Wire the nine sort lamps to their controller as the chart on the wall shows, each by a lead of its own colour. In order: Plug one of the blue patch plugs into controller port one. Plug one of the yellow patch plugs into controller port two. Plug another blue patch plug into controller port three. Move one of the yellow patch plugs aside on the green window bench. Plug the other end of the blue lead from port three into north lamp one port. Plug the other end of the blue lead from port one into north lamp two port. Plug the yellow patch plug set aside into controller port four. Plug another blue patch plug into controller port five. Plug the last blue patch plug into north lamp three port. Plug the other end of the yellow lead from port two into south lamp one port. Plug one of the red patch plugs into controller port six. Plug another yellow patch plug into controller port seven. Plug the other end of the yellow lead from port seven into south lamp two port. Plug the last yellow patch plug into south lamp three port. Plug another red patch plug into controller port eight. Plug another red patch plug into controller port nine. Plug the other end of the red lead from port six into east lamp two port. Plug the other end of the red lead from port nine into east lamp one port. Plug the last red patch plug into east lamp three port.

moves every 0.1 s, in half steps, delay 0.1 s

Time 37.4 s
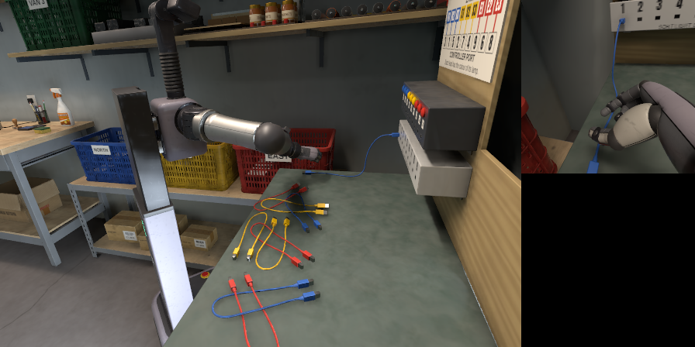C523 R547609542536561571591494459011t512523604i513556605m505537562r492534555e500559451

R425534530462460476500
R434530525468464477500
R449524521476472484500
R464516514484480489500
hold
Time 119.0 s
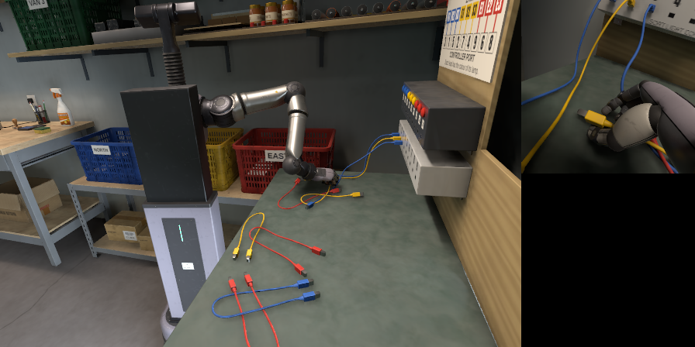C523 R559627516537579549592478466014t515521604i513559606m505536563r492533555e529543547

Rt497497500
Rt496497500
Rt498507501i501491500
R499504503t498501500i500496499
Rt499511497i501487496m500500498r500501498
R501504502t500521492i503478491m500500497r500500497
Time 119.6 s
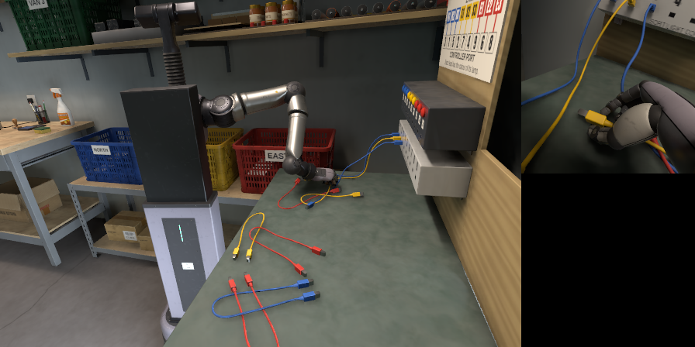C523 R559627516537579549592478467008t515525604i513553605m505536563r492533555e529543547

Rt501527489i505474489
R498496501t500517494i503484494m500500497r500500498
R498482501t500518494i503483493m500500497r500500498
R498458501t500516494i503483493r500500498
R498442501t499509497i501490496m500500497r500500498
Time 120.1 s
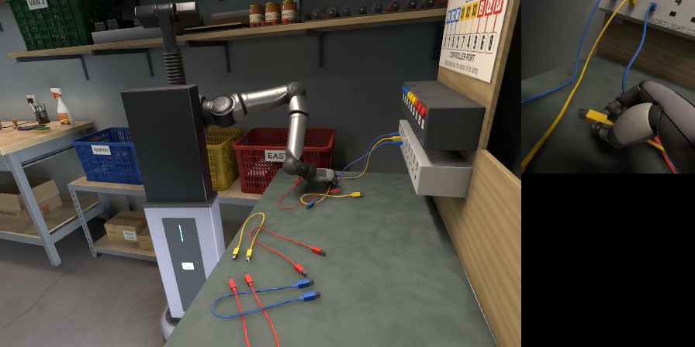C523 R560626516537579549592478466001t515529603i513549604m505537558r492534552e529542548

R497438502i502490497r500500498
R497452502m500500497r500500498
R498472501r500500498
hold
R500496500i501489496m500501498r500501499
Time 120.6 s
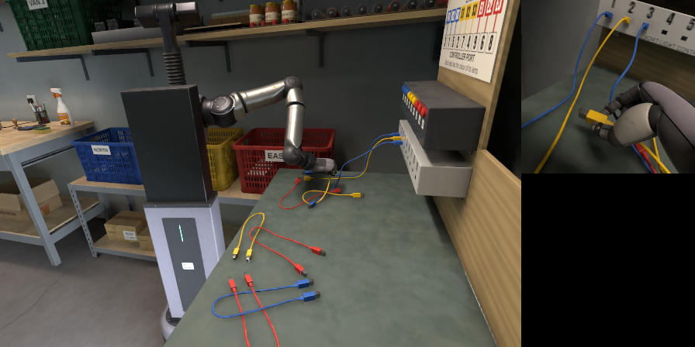C523 R560617516537579549592478466002t514529603i514550605m506537554r492534549e527538553

hold
hold
Rr499501499
hold
hold
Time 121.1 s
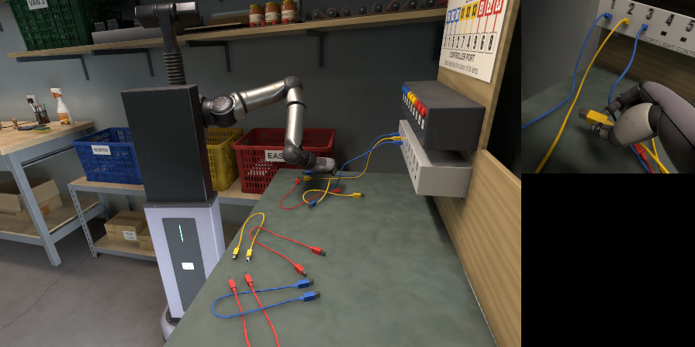C523 R560616516537579549592478467002t514529603i513550605m506538553r492535548e527538553

hold
R498490492
R499480479
R502464460
R504448440
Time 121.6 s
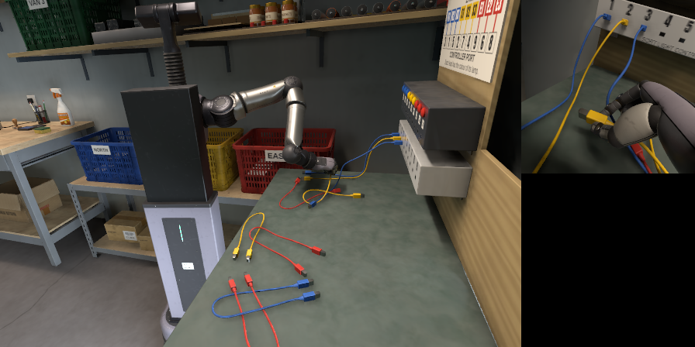C523 R560615514537579549592478466002t514529603i513550605m506538553r491535547e527539553

R504432421
R504420405
R504412397500502500500
R504410393
R501410392500506500500
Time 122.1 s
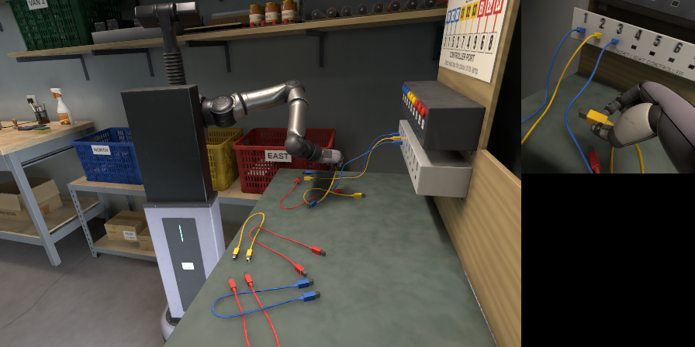C523 R561600496537579549591478466002t514529603i513550605m506538553r491535547e529543546

R499412392500510500500
R491416391499518503500t501511497i502488496r500501500
R484420391499526503500t502514495i503485494
R476424389498536504500t502517494i503483493
R469428388498544504500t501514495i502485494
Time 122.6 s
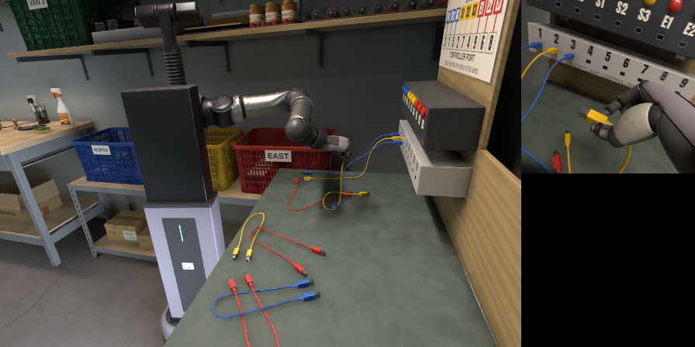C523 R560582472541580545588480456002t514529604i514549605m506538553r491536547e530549532

R463430387498550504500t501517494i503483493
R462432388498552504500t501519492i504481491
R460434386498552504500t502522490i504478489
R459434387497552502500t502524489i502475487
R459434387497550502500i505476488
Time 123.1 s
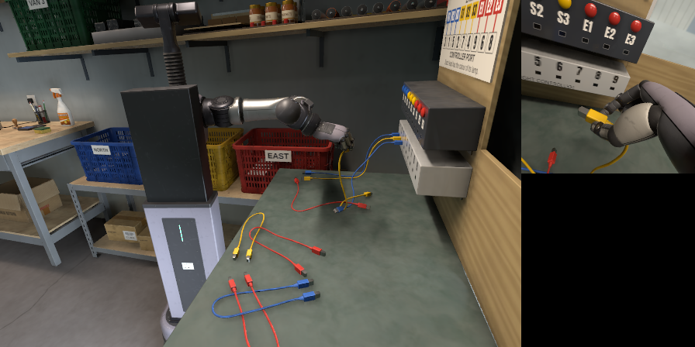C523 R553568447551582527568482429001t514530604i513549605m506538553r491536547e527553520

R459434387497550502500
R460432389496550500500
R457430395497548499500
R453424414496548498500
R446416437496548498500
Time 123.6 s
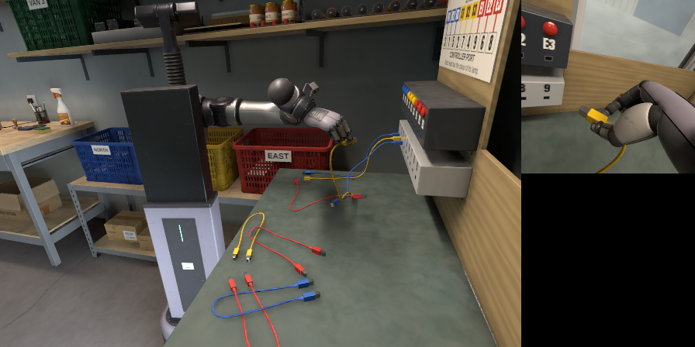C523 R545554422556583507538481410001t515530604i513549605m506538553r491536547e521553505

R440406470496546498500e491466489
R432396499496544498500t501517493i503482492r500500499
R428390524498542497500t500509497i502490496
R426392537497540495500
R431400541499536494500t501511497i496487495
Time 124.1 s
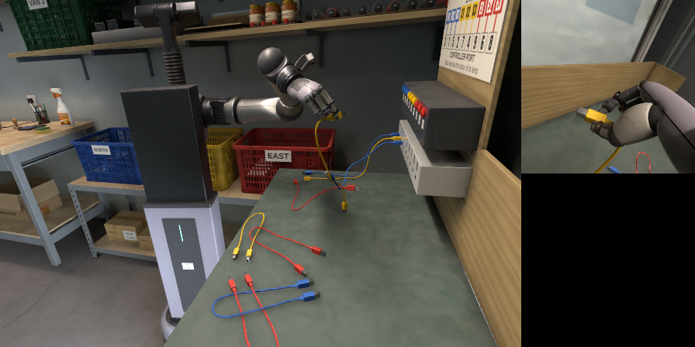C523 R532534418556582487507479402001t514529604i518549605m506538553r491536546e520546504

R439412538500530496500t502511496i499488495
R454432532501522497500t502510496i501490496
R467452522499514498500t501511496
R482474513
hold
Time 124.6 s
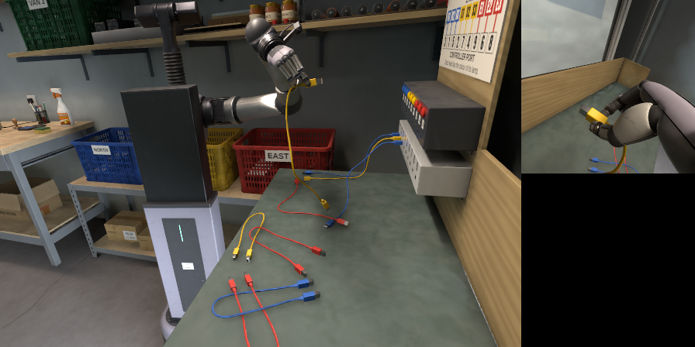C523 R522518423555580476488479403002t515529604i513549605m506538553r491536546e520542504

R496494505
hold
hold
hold
hold
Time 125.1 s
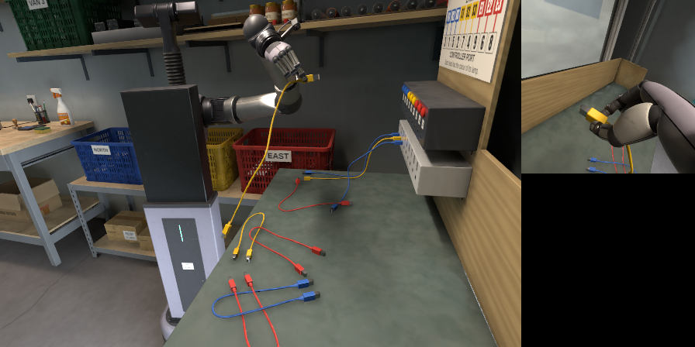C523 R521517424555580475488479403002t515529604i513549605m506538553r491536546e520542504

hold
hold
hold
Rt499510497
hold
